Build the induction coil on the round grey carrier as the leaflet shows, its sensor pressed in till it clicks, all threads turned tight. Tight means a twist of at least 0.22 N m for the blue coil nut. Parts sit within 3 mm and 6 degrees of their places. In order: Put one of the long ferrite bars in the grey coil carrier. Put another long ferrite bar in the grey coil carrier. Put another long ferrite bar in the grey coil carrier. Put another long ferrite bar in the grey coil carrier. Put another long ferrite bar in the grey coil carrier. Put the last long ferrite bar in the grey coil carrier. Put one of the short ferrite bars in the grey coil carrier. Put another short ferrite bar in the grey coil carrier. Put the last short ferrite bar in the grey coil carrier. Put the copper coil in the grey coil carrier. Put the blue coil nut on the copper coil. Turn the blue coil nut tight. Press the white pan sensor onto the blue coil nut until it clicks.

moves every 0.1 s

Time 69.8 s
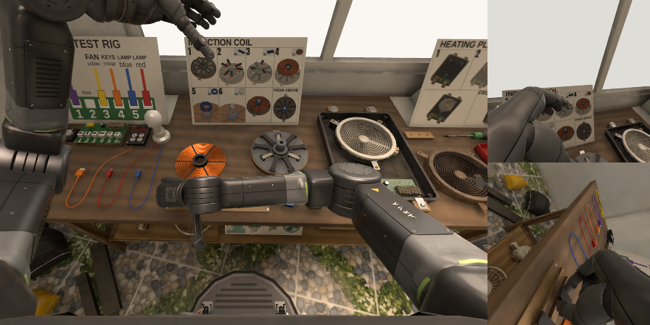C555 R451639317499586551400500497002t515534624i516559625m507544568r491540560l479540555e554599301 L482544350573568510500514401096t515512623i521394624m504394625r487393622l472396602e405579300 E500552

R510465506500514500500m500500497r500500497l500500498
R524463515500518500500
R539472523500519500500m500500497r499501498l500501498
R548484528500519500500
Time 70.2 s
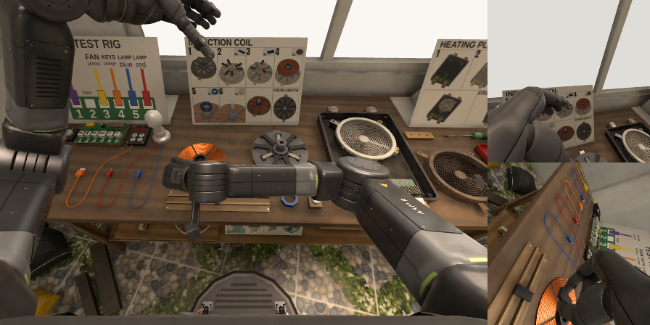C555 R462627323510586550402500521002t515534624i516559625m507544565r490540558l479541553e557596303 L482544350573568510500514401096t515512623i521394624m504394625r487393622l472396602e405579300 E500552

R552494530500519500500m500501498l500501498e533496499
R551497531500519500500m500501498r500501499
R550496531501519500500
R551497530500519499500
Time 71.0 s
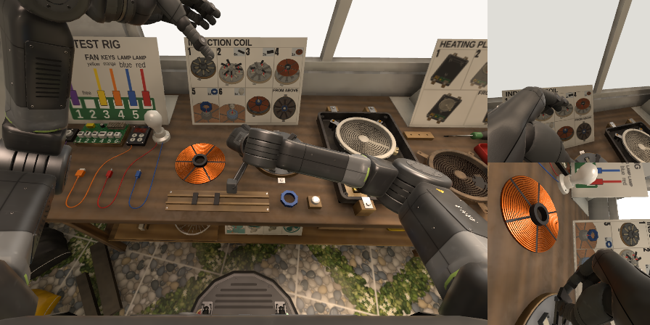C555 R503626349534586538426500567003t515534624i516559625m507545563r490543556l478541551e580594299 L482544350573568510500514401096t515512623i521394624m504394625r487393622l472396602e405579299 E500552

R545508527500519499500
R532518519500519500500
R518524511500517500500
R507521505501515499500
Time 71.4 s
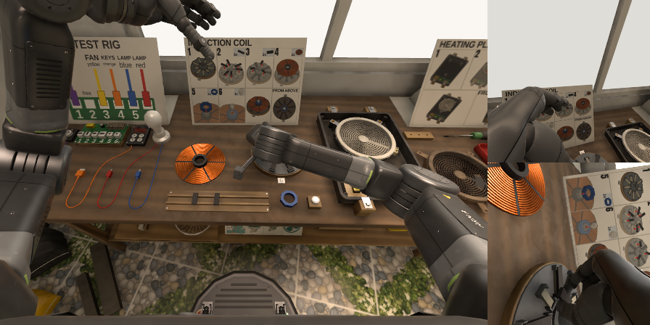C555 R515633356542586528444500583003t515534624i516559625m507545563r490543556l478541551e583595297 L482544350573568510500514401096t515512623i521394624m504394625r487393622l472396602e405579299 E500552

R501514501500511499500
hold
hold
hold
R501503499501499500500
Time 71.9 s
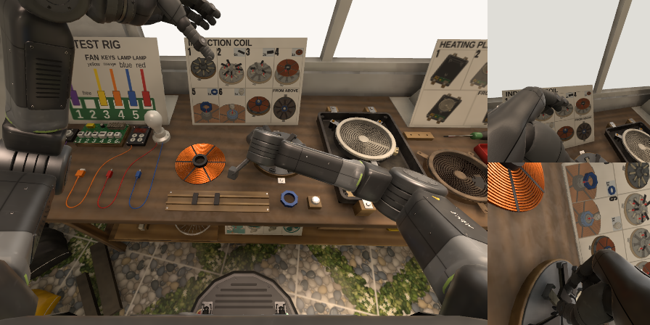C555 R515636356544586525451501587003t515534624i516559625m507545563r490543556l478541551e580598297 L482544350573568510500514401096t515512623i521394624m504394625r487393622l472396602e405579299 E500552

R501508499501498500500
R501510499
R500507499t501509498i501492498
R500504500t500503499i500497499
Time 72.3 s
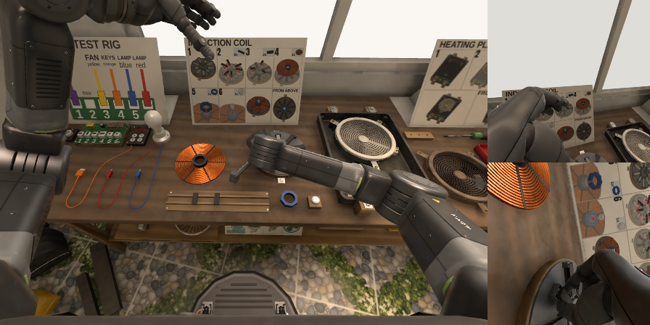C555 R515639356544586526449500586003t515534624i516559626m507545563r490543556l478541551e581599295 L482544350573568510500514401096t515512623i521394624m504394625r487393622l472396602e405579299 E500552

R500503499t500499500i500501500
Rt500499500
Rt500498500i500502500
Rt500498500i500502500
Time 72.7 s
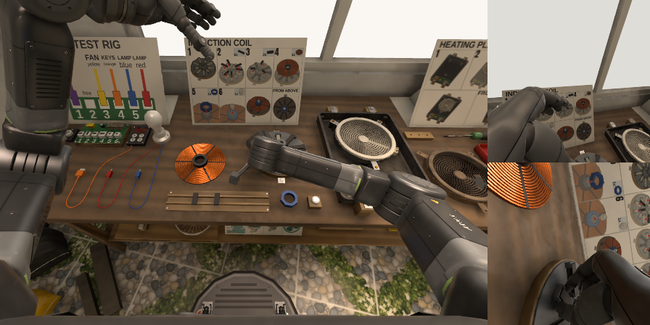C555 R515640356544586526449500586006t515532624i516561626m507545563r490543556l478541551e581599295 L482544350573568510500514401096t515512623i521394624m504394625r487393622l472396602e405579299 E500552

Rt500494500i499506500m500500502r500499501l500499501
Rt500494500i499506500r500499502l501498503
Rm499499507r500498506l500498505
Rm500497506r500499504l500499504
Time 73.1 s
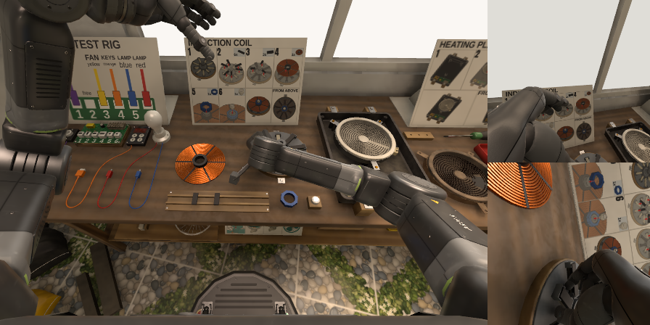C555 R515640356544586526449500586015t515526624i515568626m507545566r490541559l479539554e581599295 L482544350573568510500514401096t515512623i521394624m504394625r487393622l472396602e405579299 E500552

R500497500m500499506r500497504
R500493500m500500505r500498503l501500502
R500487499r500499503
R499478497500495500500l501500502
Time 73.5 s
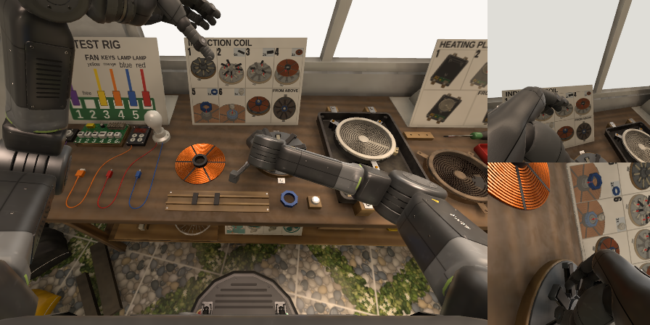C555 R515638356544586526449500586015t515526624i515568626m507543573r490539564l479539557e581599296 L482544350573568510500514401096t515512623i521394624m504394625r487393622l472396602e405579299 E500552

R497469494500490500500t500502500i500497500r500501502l500500502e512484506
R489468485499484500500i501496499
R480474475499481500500t501507499i501492498m500500499r500501500l500501500
R472485467499480501500t500502500i500498500m500500501r500501501l500500501
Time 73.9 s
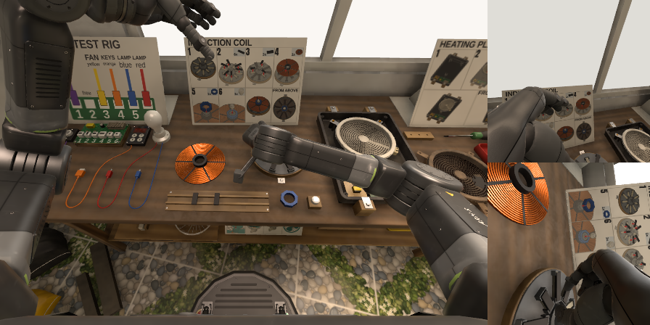C555 R511627351538586533434500575010t515528624i516564625m507543573r490540565l479539559e584593298 L482544350573568510500514401096t515512623i521394624m504394625r487393622l472396602e405579299 E500552

R469494465500480501500t500502500i500498500m499500500r499500500
R467501463499480500500t500498501i500502501m500500501r500500501
R467502463499479500500t500499500i500501500
R468502463499479501500
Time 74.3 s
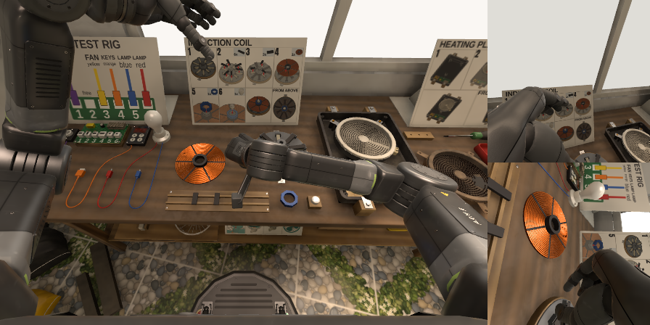C555 R498626337527586542416501554009t515529624i516564625m507543574r490540566l478539560e582595298 L482544350573568510500514401096t515512623i521394624m504394625r487393622l472396602e405579299 E500552

R469502464500480501500e492501503
R469503464500480500500e490501504
R468504464499479500500
R473510469499480501500
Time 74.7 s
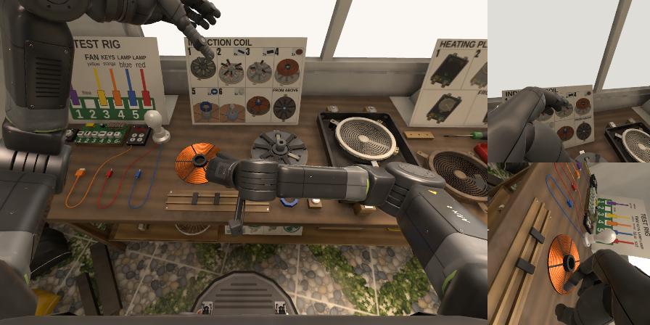C555 R485628324515587548404501528010t515529624i516564625m507543574r490540566l478539560e578596299 L482544350573568510500514401096t515512623i521394624m504394625r487393622l472396602e405579300 E500552

R478517474499480501500
R488521483500482501500
R496518492500485501500
R501512498500491500500
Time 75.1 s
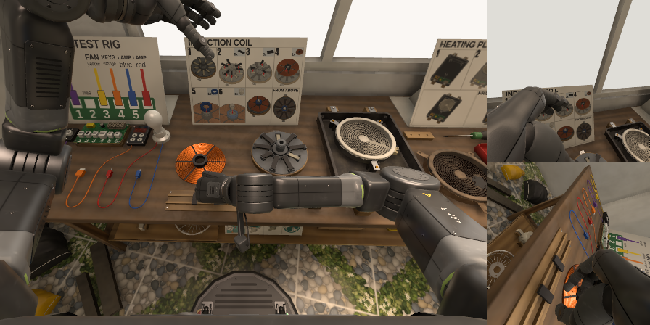C555 R478634316503587549400500506010t515529624i516564625m507543574r490540566l478539560e579597297 L482544350573568510500514401096t515512623i521394624m504394625r487393622l472396602e405579300 E500552

R501504500499496500500
hold
hold
hold
